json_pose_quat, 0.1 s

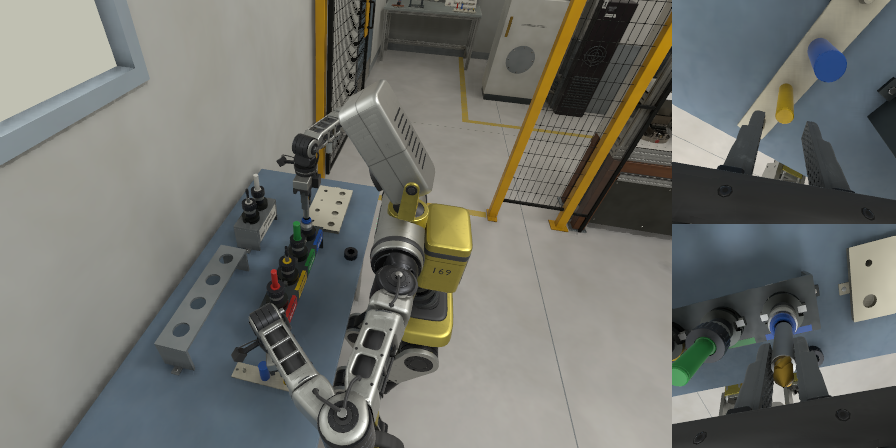R 353 -156 242, 0 0 -100, -3 -100 0, 20. L 281 315 88, -13 -5 -99, 39 -92 0, 36. Base. Camera 84 749 980, 14 -74 -66, -98 -21 3
{"right": {"position": [0.353, -0.156, 0.242], "rotation": [0.001, 1.000, -0.013, 0.001], "gripper": 0.020}, "left": {"position": [0.281, 0.315, 0.088], "rotation": [0.013, 0.977, 0.199, -0.068], "gripper": 0.036}, "base": [0.000, 0.000, 0.000]}

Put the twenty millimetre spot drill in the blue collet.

{"right": {"position": [0.352, -0.155, 0.235], "rotation": [0.001, 1.000, -0.009, 0.001], "gripper": 0.009}, "left": {"position": [0.281, 0.315, 0.063]}}
